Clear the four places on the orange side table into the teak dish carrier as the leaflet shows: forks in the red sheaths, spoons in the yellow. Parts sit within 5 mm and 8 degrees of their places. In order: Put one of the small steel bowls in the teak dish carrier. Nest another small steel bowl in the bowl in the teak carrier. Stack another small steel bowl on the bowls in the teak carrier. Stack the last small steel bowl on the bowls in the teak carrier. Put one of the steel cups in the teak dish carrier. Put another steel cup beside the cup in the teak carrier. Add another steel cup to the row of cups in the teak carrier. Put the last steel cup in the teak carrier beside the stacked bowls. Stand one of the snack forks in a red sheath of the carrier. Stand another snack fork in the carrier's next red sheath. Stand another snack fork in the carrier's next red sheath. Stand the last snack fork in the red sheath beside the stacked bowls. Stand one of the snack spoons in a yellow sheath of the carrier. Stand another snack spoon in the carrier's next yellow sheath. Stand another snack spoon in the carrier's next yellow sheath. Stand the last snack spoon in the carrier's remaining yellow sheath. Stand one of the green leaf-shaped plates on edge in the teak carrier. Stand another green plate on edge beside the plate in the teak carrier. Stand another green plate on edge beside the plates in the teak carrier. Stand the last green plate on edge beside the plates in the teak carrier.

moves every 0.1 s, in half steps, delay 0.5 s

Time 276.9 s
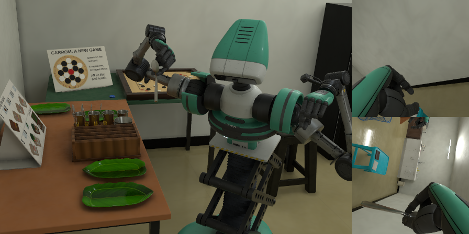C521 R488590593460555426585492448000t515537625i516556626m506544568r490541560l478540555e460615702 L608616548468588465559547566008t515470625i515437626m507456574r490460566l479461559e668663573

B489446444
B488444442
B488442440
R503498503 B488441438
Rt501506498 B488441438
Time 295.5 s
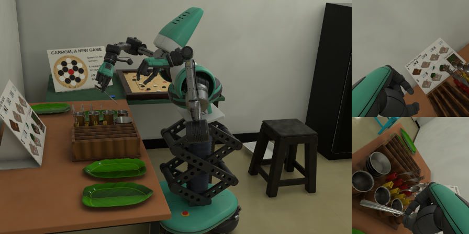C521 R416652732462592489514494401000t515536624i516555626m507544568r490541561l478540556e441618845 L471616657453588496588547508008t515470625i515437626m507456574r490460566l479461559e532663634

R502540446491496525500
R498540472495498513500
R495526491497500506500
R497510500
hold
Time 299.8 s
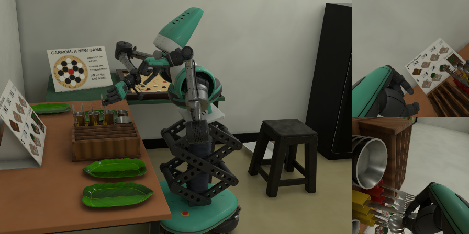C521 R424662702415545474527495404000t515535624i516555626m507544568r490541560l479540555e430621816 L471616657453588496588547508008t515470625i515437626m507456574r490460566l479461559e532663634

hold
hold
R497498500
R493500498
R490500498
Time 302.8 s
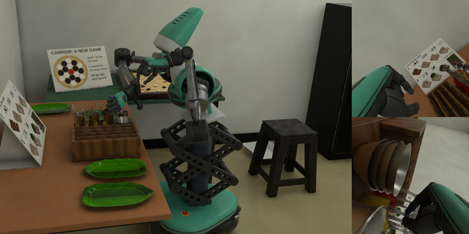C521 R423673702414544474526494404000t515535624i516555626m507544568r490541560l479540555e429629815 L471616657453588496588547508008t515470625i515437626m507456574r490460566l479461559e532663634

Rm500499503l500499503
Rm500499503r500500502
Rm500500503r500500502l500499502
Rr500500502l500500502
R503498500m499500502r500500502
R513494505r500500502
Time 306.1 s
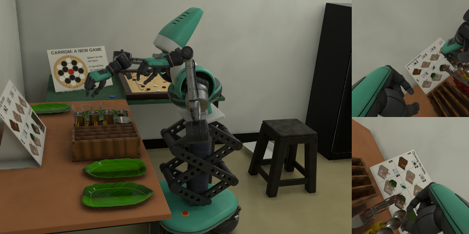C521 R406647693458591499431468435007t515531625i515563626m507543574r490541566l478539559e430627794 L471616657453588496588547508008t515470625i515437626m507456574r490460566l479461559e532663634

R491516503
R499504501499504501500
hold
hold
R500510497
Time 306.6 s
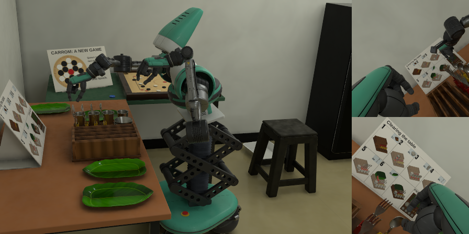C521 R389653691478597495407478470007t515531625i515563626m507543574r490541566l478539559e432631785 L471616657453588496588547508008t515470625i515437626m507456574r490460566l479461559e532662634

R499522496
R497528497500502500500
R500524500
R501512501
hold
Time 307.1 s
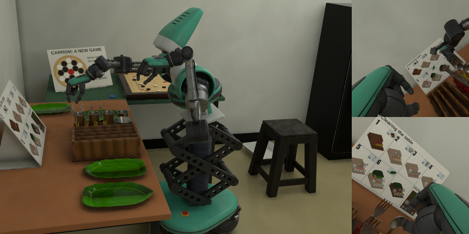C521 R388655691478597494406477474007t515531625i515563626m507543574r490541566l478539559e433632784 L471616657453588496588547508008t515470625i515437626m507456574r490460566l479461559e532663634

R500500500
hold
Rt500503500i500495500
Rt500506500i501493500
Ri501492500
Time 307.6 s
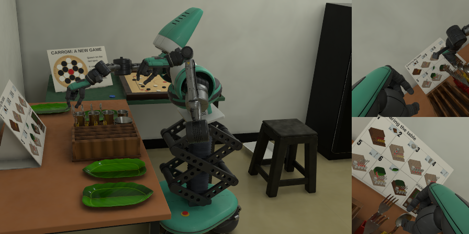C521 R388660691478597494406477475007t515531625i515563626m507543574r490541566l478539559e433635784 L471616657453588496588547508008t515470625i515437626m507456574r490460566l479461559e532663634

Rt500506500i501492499
Rt500505500i501494499
Rt500503499
Rt500505498i501493498m500500498r500500498l501500499
Rm500500497r500500497l501500498
Ri501494498m500500497l501500497
Rm500500497r500500497
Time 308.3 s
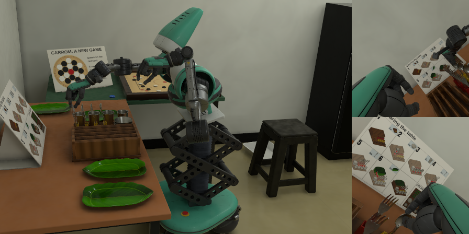C521 R388660691478597494406477475000t515536625i516555626m507543574r490541566l478539559e433635784 L471616657453588496588547508008t515470625i515437626m507456574r490460566l479461559e532663634

hold
Rm500500497r500501498l500501499
R498496504
R498494507
R503494509
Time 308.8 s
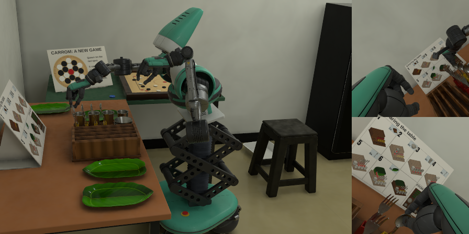C521 R388660691478597494406477475000t515537625i516554626m507543571r490541563l479539557e433635784 L471616657453588496588547508008t515470625i515437626m507456574r490460566l479461559e532663634

R507498510
R511500509
R511502506
R508502503e500496506
R503504500e500496503
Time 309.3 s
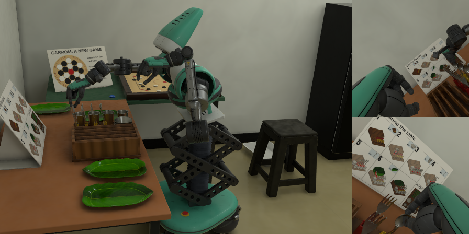C521 R388659692478597494406477474000t515537625i517554626m507543568r490541561l479540555e432635785 L471616657453588496588547508008t515470625i515437626m507456574r490460566l479461559e532663634

R496502498e500498500
R493504498
R490504498
R490504498
R493502498
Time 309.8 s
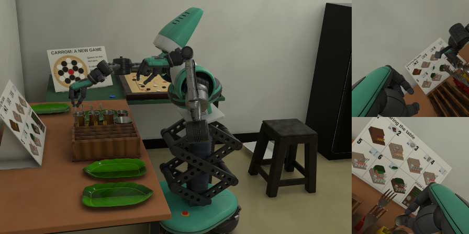C521 R390660693478597494406477475000t515537625i517554626m507543568r490541561l479540555e432635787 L471616657453588496588547508008t515470625i515437626m507456574r490460566l479461559e532663634

hold
hold
Rt501504498i500495498l500500499
Rt501503499i500496499
Rt500501500i500499500l501500500
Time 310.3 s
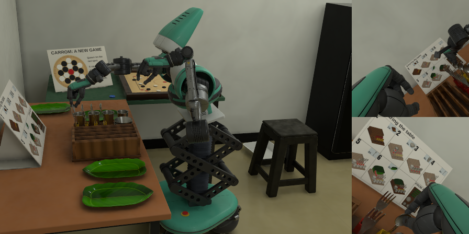C521 R388660693478597494406477475000t515537625i517554626m507543568r490541561l479540555e432635786 L471616657453588496588547508008t515470625i515437626m507456574r490460566l479461559e532663634

R500502500t500500501i501500500l500500501
Rt500499500i500501500
Rt500498500i500502500
Rt500497500i500502500
Rt500494500i499507499m500500501r500500501
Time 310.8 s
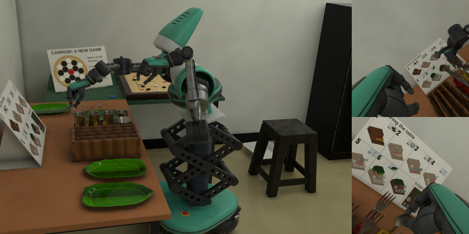C521 R387660693478597494406477475000t515537624i516554626m507543568r490541561l479540555e432635786 L471616657453588496588547508008t515470625i515437626m507456574r490460566l479461559e532663634

Ri499507499m500500503r500500502l500500502
Rt500498499i499505499m500500502r500499503l501499503
Rm500500502r500499503
R500496500t500501500m500500502r500499503l500500502
R500484500l500500501
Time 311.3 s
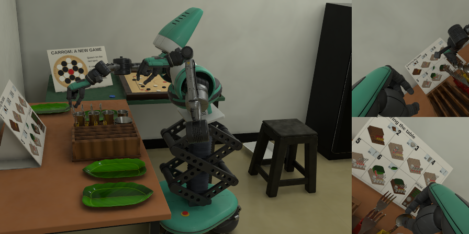C521 R387661693478597494406478475001t515534625i516557626m507543568r490541561l478540556e432635786 L471616657453588496588547508008t515470625i515437626m507456574r490460566l479461559e532663634

R503472500m500500502
R503466500m499500502
R500466500
R499480501m500500501
hold
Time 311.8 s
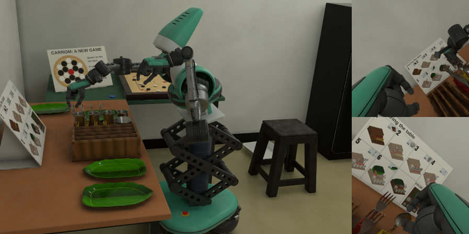C521 R387660693478597494406478475007t515531624i516563625m507543572r491540565l479539559e432635786 L471616657453588496588547508008t515470625i515437626m507456574r490460566l479461559e532663634

R500498500
hold
R504496499
R512486492499498501500
R525474480
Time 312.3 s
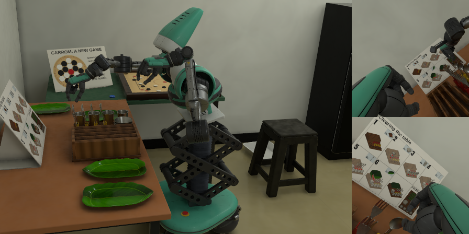C521 R387653693478597494406477475007t515531624i515563625m506543574r491540566l479539559e432632785 L471616657453588496588547508008t515470625i515437626m507456574r490460566l479461559e532663634

R548468461500500503500e515464467
R564472446e524444456
R553490451500500500500e524454461
R531508466500500497500e518474472
R510510485e509488486
hold
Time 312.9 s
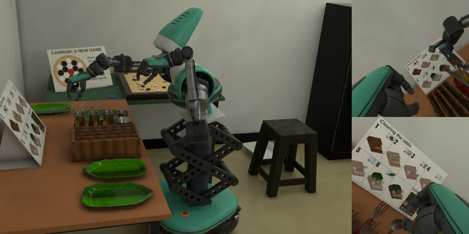C521 R391649689478597493406477474007t515531624i515563625m507543574r491540566l479539559e434628781 L471616657453588496588547508008t515470625i515437626m507456574r490460566l479461559e532663634

R500498500499500499500
R501498501
R501502501
R500514500e500494503
R500528500e498494504
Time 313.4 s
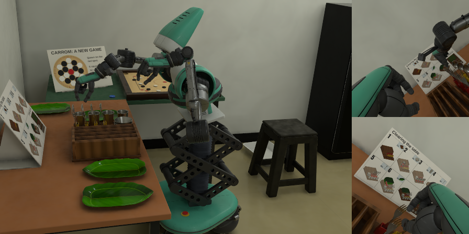C521 R401649680478597494406477474007t515531624i515563625m507543574r491540566l479539559e438621775 L471616657453588496588547508008t515470625i515437626m507456574r490460566l479461559e532663634

R500534500e497502503
R500532500e497508500
R500518500
hold
hold
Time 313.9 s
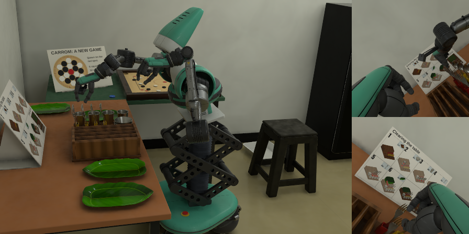C521 R401650680478597494406477474007t515531624i515563625m507543574r491540566l479539559e438620775 L471616657453588496588547508008t515470625i515437626m507456574r490460566l479461559e532663634

hold
Rt500503500i500498500
Rt500505500i500496500
Rt500505500
Rt500505500i500496500
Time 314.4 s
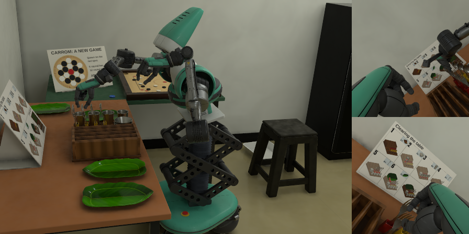C521 R401656680478597494406478474007t515531624i515563625m507543574r491540566l479539559e437621776 L471616657453588496588547508008t515470625i515437626m507456574r490460566l479461559e532663634

Rt500505500i501496500
Rt500505500i501496500
Rt500505500i501495500
Ri500495500
Rt500504499i500497499
Rt500505498i500496498m500500498r499500498l500500498
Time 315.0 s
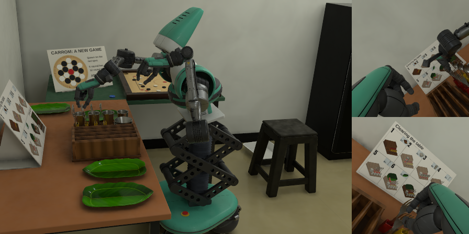C521 R401656680478597494406478474000t515537625i516559625m507543574r491540566l479539559e437621776 L471616657453588496588547508008t515470625i515437626m507456574r490460566l479461559e532663634

Rm500500497r500500497
Rm500500497l500500497
Rm500500497r500501498
hold
Rm500500498r500501498l500501499
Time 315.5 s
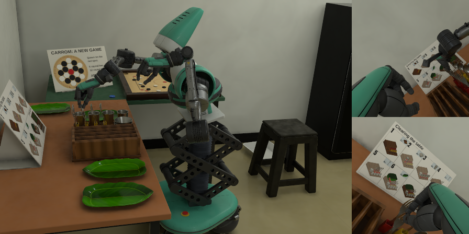C521 R401656680478597494406478474000t515541625i516555626m507543574r491540566l479539559e437621776 L471616657453588496588547508008t515470625i515437626m507456574r490460566l479461559e532663634

hold
R500496503500502500500
R501494504
R505494506
R510496507
R514498506
R514500506
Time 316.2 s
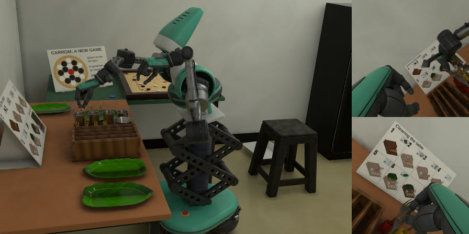C521 R401656680478597494406478474000t515541624i516556626m507543569r490541561l478540555e437621776 L471616657453588496588547508008t515470625i515437626m507456574r490460566l479461559e532663634

R508502503
R503504500
R497504500
R493502498
R490502498
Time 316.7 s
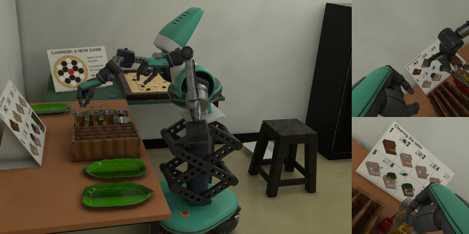C521 R402656682478597494406478475000t515541624i516555626m507543569r490541561l478540555e437621777 L471616657453588496588547508008t515470625i515437626m507456574r490460566l479461559e532663634

R492502497
R493502498
hold
hold
hold
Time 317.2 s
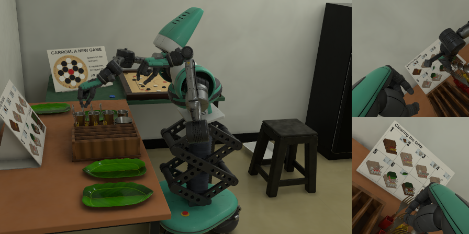C521 R403656682478597494406478475000t515541624i516555626m507543569r490541561l478540555e437621777 L471616657453588496588547508008t515470625i515437626m507456574r490460566l479461559e532663634

Rt500502499i500498499
Rt500499500i500499500
Ri500501500
Rt500498500i500502500
Rt500498500i500503500
Rt500497500i499503500
Rt500492500i499506500m500500502r500500502l500500501
Ri499504500l500500502
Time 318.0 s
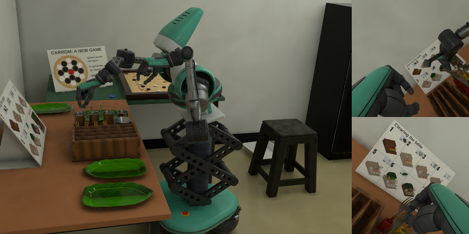C521 R401657681478597494406478475000t514541624i516556626m507543569r490541561l478540555e437622777 L471616657453588496588547508008t515470625i515437626m507456574r490460566l479461559e532663634

Rm500499503
Rm500500502r500500502l500500502
R500490500t501499500m500500502
R503476500m500500502r499500502
R503466500m499500502l501500501
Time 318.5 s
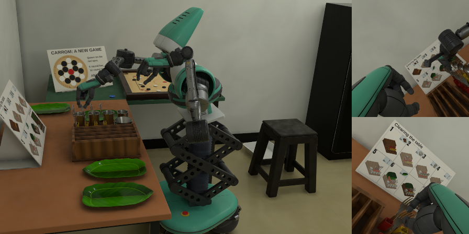C521 R401657681478597494406478475004t514534624i515562626m507543570r490541562l478540556e437622777 L471616657453588496588547508008t515470625i515437626m507456574r490460566l479461559e532663634

R500464500r500499501
R500474500r500499501l501499501
R500488500
hold
hold
